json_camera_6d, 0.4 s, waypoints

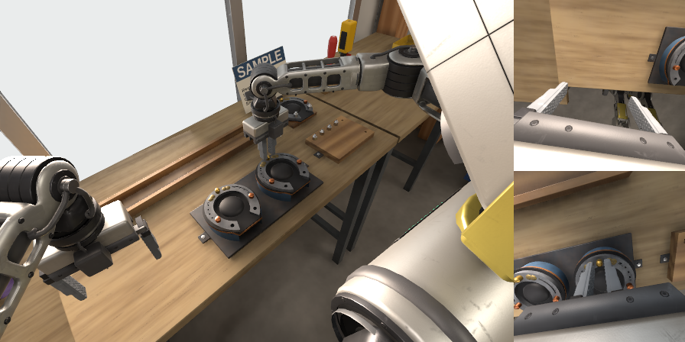R 29 -51 748, 6 70 72, 75 -50 42, 19. L -222 160 442, 6 70 71, 84 -42 33, 110. Base. Camera 582, -6 -69 -72
{"right": {"position": [0.029, -0.051, 0.748], "rotation": [-0.655, -0.513, 0.555, 0.753, -0.503, 0.424], "gripper": 0.019}, "left": {"position": [-0.222, 0.160, 0.442], "rotation": [-0.532, -0.582, 0.615, 0.844, -0.419, 0.334], "gripper": 0.110}, "base": [0.000, 0.000, 0.000]}

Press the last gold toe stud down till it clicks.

{"right": {"position": [0.029, -0.052, 0.747], "rotation": [-0.655, -0.513, 0.555, 0.753, -0.503, 0.424], "gripper": 0.000}, "left": {"position": [-0.222, 0.160, 0.442], "rotation": [-0.532, -0.581, 0.616, 0.844, -0.419, 0.334], "gripper": 0.110}, "base": [0.000, 0.000, 0.000]}
